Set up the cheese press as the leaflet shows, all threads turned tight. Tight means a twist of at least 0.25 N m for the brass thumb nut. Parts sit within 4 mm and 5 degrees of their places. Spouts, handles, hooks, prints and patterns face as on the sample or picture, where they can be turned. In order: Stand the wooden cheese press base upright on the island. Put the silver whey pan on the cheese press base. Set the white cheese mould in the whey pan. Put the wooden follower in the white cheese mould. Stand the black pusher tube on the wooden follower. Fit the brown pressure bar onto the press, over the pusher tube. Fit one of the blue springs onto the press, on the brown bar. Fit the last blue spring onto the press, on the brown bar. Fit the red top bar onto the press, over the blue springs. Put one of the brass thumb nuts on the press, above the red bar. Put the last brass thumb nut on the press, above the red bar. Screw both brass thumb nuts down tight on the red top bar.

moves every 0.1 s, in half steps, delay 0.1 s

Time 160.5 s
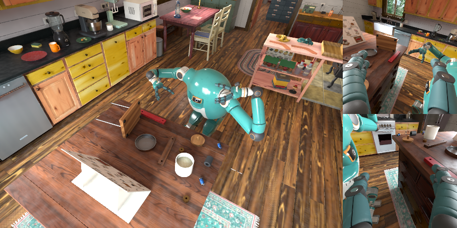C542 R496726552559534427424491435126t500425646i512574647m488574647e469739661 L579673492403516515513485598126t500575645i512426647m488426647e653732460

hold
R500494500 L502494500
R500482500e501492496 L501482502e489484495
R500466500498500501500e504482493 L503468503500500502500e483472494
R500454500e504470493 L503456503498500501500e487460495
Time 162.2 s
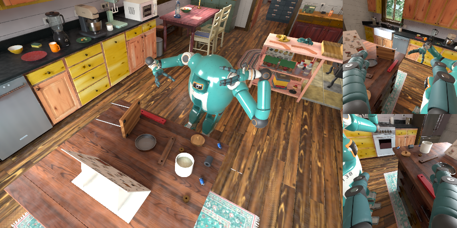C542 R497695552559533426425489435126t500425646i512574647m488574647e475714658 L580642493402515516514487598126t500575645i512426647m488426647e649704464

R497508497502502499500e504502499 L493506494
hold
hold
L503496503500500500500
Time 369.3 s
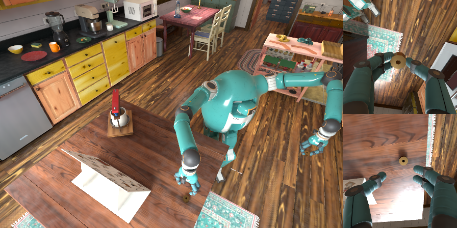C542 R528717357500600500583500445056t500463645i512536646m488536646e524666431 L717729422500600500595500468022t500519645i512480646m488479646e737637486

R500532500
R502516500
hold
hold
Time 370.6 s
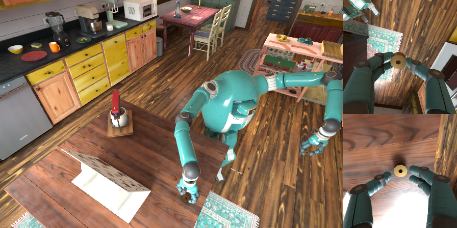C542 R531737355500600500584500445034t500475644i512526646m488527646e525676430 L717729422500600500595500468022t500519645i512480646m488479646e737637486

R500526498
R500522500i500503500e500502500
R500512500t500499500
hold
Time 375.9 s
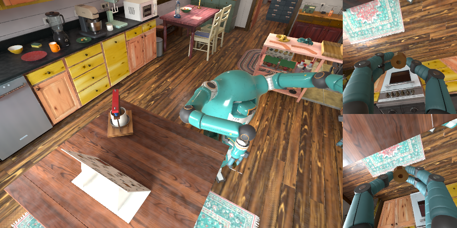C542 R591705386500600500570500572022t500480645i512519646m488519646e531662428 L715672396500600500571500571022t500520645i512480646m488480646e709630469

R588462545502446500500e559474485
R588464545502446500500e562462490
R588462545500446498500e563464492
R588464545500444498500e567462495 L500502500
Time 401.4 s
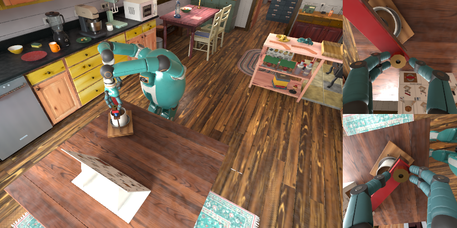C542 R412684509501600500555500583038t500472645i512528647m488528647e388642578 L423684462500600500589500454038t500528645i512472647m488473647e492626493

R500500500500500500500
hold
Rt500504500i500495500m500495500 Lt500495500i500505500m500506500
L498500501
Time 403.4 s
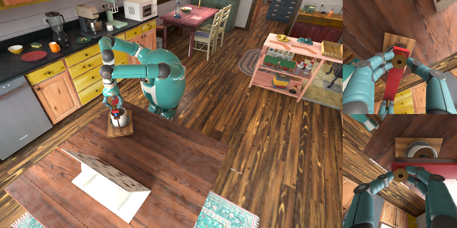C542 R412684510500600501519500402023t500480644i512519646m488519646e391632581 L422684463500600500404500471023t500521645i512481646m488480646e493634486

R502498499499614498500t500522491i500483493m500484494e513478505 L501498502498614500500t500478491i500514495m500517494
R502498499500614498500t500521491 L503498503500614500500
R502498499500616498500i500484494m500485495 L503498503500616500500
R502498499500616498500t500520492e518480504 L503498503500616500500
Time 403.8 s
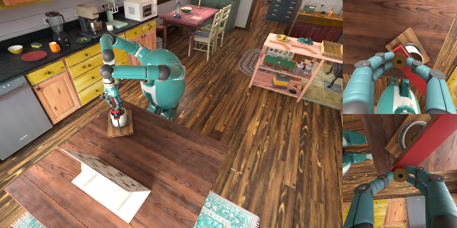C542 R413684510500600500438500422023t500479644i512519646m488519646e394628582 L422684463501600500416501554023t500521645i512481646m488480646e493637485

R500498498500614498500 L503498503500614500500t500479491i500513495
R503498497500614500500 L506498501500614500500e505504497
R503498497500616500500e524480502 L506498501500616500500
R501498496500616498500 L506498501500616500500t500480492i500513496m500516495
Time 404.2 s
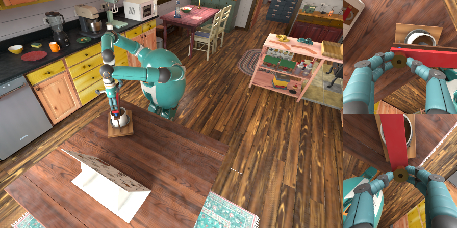C542 R413684509500600500400500497023t500479645i512519646m488520646e398624583 L422684463500600500486500599023t500521645i512481646m488480646e493639484

R500498498500616498500t500519492i500485494m500485495e526480502 L504498499500616500500m500517494
R500498498498614500500 L504498499500614500500
R500498498500588500500m500486495 L504498499500588500500t500481492m500517494
R500496498500542498500 L502498499500542500500
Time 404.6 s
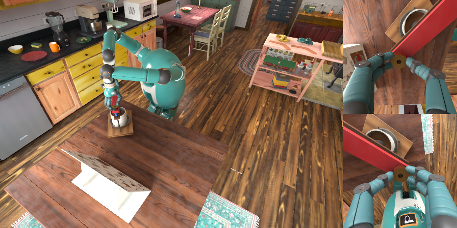C542 R413684509500600500434500575023t500480645i512519646m488520646e403620583 L423684463500600500567500574023t500520645i512480646m488479647e494641482

L502498499t500483493i500513496m500516495
Li500512496
hold
R502498499t500510497i500492498m500492498 Lt500491497i500506498m500508497
R502498499500494500500t500499500i500499500m500499500 L502500499500496500500t500499500i500501500m500501500
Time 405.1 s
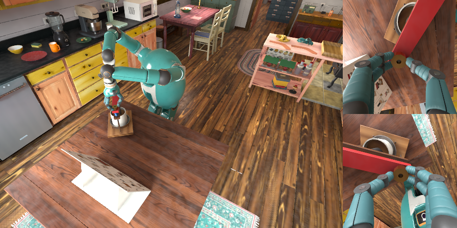C542 R412684509500600500449500586023t500480644i512520646m488520646e404619583 L423684463500600500580500561023t500520645i512480646m488479647e494642482

R500498498500490500500t500498500i500501500m500501500 L502500499500492500500t500501500i500499500m500499500
R500500498500490500500t500497500i500502500m500502500 L502500499500488498500t500503500i500497500m500498500
R500500500500468500500t500497500i500503500m500503500e498500501 L502500499500466498500t500504500i500496500m500497500
R500500500500430502500t500496500i500505499m500505499 L500500498500430500500t500505500i500495500m500495500
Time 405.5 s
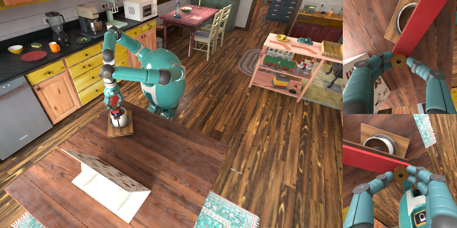C542 R413684509500600500445500583028t500477645i512522647m488522647e404620583 L423684463500600500577500564028t500522645i512478647m488477647e493642482

R500500500500404502500t500496500m500505499 L498500500500406500500t500504500i500495500m500496500
R500500502500396502500m500504500e475516500 L498500501500398500500t500503500e501486506
R499500504500396500500m500502500 L498500501500396500500i500499500
R501500502500396500500e482516500 L500498502500396500500m500500499
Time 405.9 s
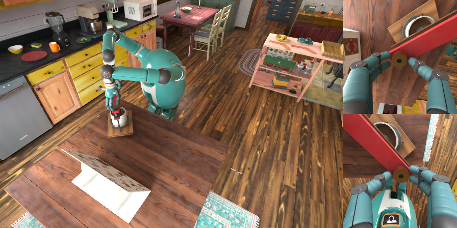C542 R413684509500600500406500534037t500473645i512527646m488527646e400622583 L423684463501600500524500597037t500527645i512473647m488473647e493640483

R500500502500396502500 L500500500502396500500
R500500502500396502500m500499500 L498498500500396502500
R500502502500398502500e482518498 L498500500500396500500
R498500500500398502500 L498500500500398500500
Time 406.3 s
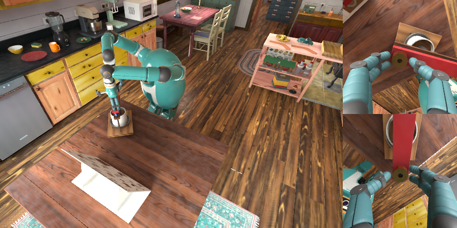C542 R413684509500600500410500457038t500472645i512527646m488528646e396626583 L423684463500600500448500585038t500528645i512472647m488473646e493638484

R500498500500396500500 L500498498500396500500
R500500500500396500500e486516497 L500500498502396500500e498486508
R498500501500396502500 L498500500502398500500
R498498501500396502500 L500498500500396500500
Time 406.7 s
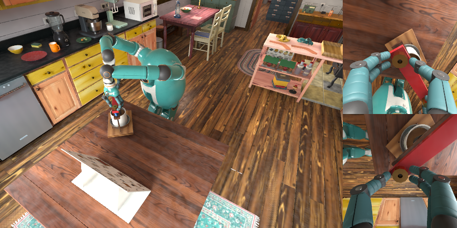C542 R413684509500600500466500406038t500472645i512527646m488527646e393630582 L422684463500600500403500524038t500528645i512472647m488473646e493636485

R498500500500398500500e490516498 L500498500500396500500
R500500500500398502500 L500500498500398500500
R500500500500396502500 L502500499500398500500
R500500500500396500500e493516496 L502500499500396500500
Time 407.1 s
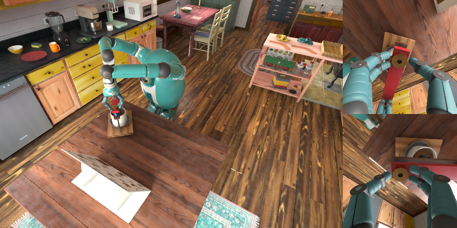C542 R412684509500600500542500409038t500472645i512527646m488527646e390634581 L422684463500600500414500449038t500528645i512472647m488473646e493634487

R499500498500398500500 L500500498502396500500
R499500498500398502500 L500498500502396500500e497484512
R500502500500396502500 L502500500500396498500
R500500500498396501500e495512497 L502500500500398498500
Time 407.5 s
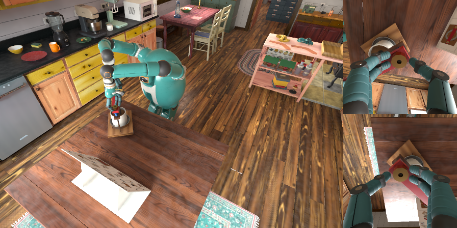C542 R412684509500600500597500474038t500472645i512527646m488527646e388639579 L423684462500600500485500401038t500528645i512473647m488473646e493630489

R500502498500396502500 L502502500500396500500
R500500498500396502500 L502500500500396500500
R502500499500396502500e497510495 L500498502502396500500
R500500500500396502500 L500500500500396500500
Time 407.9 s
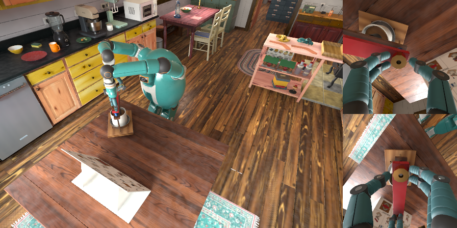C542 R412684509500600500591500541038t500472645i512527646m488527646e388641578 L423684463501600500551500414038t500528645i512473647m488473646e492628491

R500498500500420500500 L502500500500420500500
R500498500500462500500 L500498502500462500500
hold
L500500500
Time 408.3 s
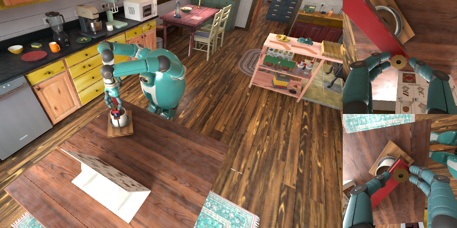C542 R412684509500600500555500584038t500472645i512527646m488527646e387643578 L423684463500600500589499454038t500528645i512473647m488473646e492626492

R500502500500500500500
R502500500t500504500i500496500m500496500 Lt500495500i500505500m500504500
L502498500
Rm500496500 Lt500495500i500505500m500504500
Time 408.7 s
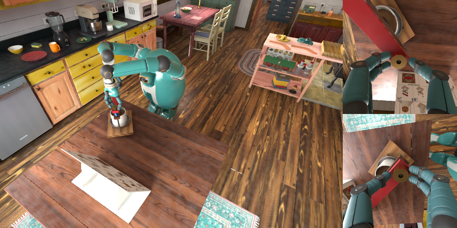C542 R412684509500600500555500584034t500474645i512526646m488525646e387643578 L423684463501600500589499454034t500526645i512475647m488474646e492626492

R502500500t500504500i500496500m500496500 Lt500495500i500505500m500504500
R500500500500516500500t500504501i500496501m500496501 L500500500500516500500t500495500i500505500m500499500
R500500500500546500500t500499500m500496500e501490502 L500500500500544500500t500495500i500501500m500499500e500502498
R500500500500566498500t500498500i500495500m500501500 L500500498500564500500t500494498i500505498m500505499
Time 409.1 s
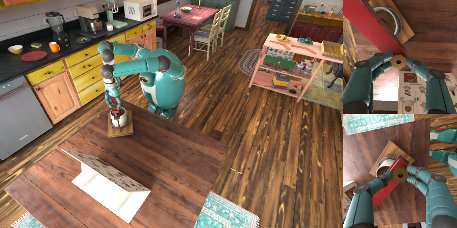C542 R412684509500600500562500578027t500477646i512522647m488522647e387643578 L423684463501600500584499446027t500521646i512478647m488476646e492626492

R500500500500570498500t500512496i500491497m500491497 L500500500500572500500t500482492i500515494m500517495
R498500500500568500500t500525490i500484493m500482493 L498500500500568500500t500472485i500524490m500525491
R500500500500560500500t500534483i500476489m500474489e503488505 L498500500500560500500i500522491
R500498500500554500500i500475488 L498498500500554502500t500472485i500522491m500524491
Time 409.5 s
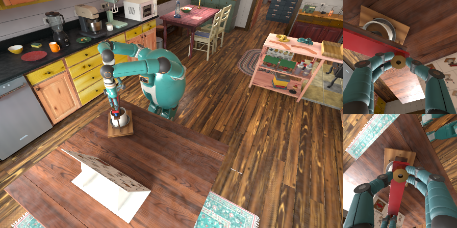C542 R412684509500600500593500538023t500479645i512519646m488520646e388641578 L423684463501600500548500412022t500519645i512481646m488478646e493628490

R500498500500554498500t500532483i500474488m500474489 L500498502500552502500t500470484i500523490m500525490
R502498500500554498500 L500498502500552500500t500470483i500524490m500526489
R502498500500552500500i500474489 L498498501500554498500
R502498500500552500500e505486505 L500498502500554500500
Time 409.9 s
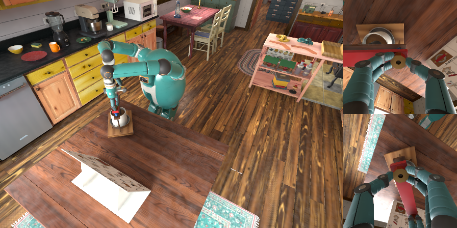C542 R412684509500600500600500499022t500480645i512519646m488519646e388640579 L423684462500600500510500401022t500519645i512481646m488478646e493630489

R502498500500554500500 L499498504500554500500
R502498500500554500500 L499498504500552500500
R502498500498554500500 L499498504500552500500e500502500
R502498500498554500500 L499498504500554500500
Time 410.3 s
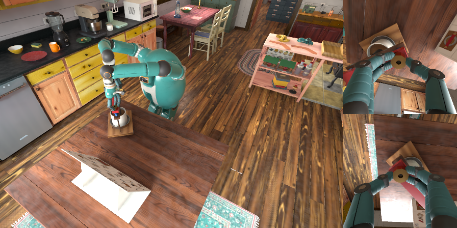C542 R412684509500600500589500455022t500480645i512519646m488519646e389637580 L423684462500600500466500406022t500519645i512481646m488478646e493632488

R500498500500552498500 L499498504500554500500
R500498500500552498500 L501498504500554500500
R502498500500554500500e507488504 L501498504500554500500
R502498500500546500500 L501498504500546500500
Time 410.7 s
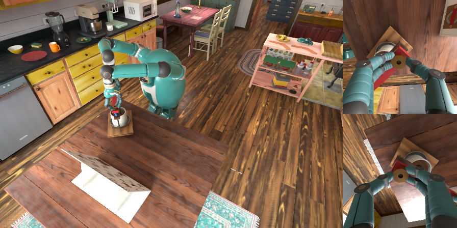C542 R412685510500600500569500427022t500480645i512519646m488519646e389636580 L422684462500600500435500424022t500519645i512481646m488479646e493633487

R500498498500532500500 L501498504500530500500
R500498500500522500500 L501498504500520500500
R500498500498518500500 L501498504500518500500
R500498500498518500500 L503498505500520500500
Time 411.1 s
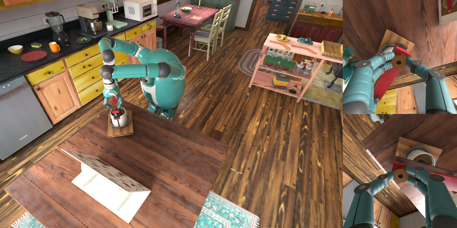C542 R412684510500600500549500413022t500480645i512519646m488519646e390635581 L422684462500600500419500441022t500519645i512481646m488479646e493634487

R500498500500518500500 L503498505500518500500
R500498498500518500500 L503498505500518500500
R500498500500518500500 L501498504500518500500
R500498500500518500500 L501498504500518498500
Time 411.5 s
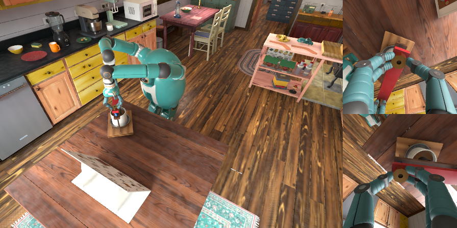C542 R412685510500600500539500408022t500480645i512519646m488519646e390634581 L422684462500600500413500451022t500520645i512482646m488479646e493634487

R500498500500518500500 L503498505500518500500
R500498500498518500500e503490503 L503498505500518500500
R500498500498520500500 L503498505500520500500
R500498500500520500500 L503498505500520500500
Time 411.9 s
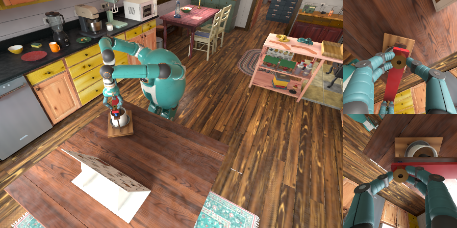C542 R412685510500600500524500403022t500480645i512519646m488519646e391633581 L422684462500600500406500465022t500520645i512482646m488479646e493635486

R500498498500518500500 L503498505500518500500
R500498500500518500500 L503498505500518498500
R500498500500518500500 L503498505500518498500
R500498500500518500500 L503498505500518500500
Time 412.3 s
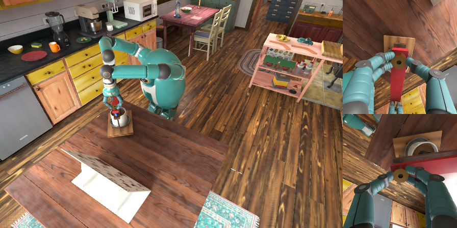C542 R412685510500600500513500401022t500480645i512519646m488519646e391633581 L422684462500600500403500476022t500520645i512482646m488479646e493635486

R500498500498520500500 L503498505500518500500
R500498500498520500500 L503498505500518500500
R500498500500518500500 L503498505500520500500
R500498500500518500500 L503498505502520500500
